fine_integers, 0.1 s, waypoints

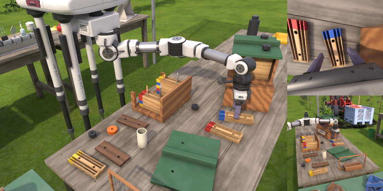R 909 128 49, 0 -1 -100, -38 92 -1, 76. Base. Camera 1127 -766 672, -55 64 -53, 77 63 -5
90939,12825,4892,-6117,30796,-142,7624,0,0,0

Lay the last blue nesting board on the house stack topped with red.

91065,12669,1492,-5704,30885,-142,7624,-32,-18,-5
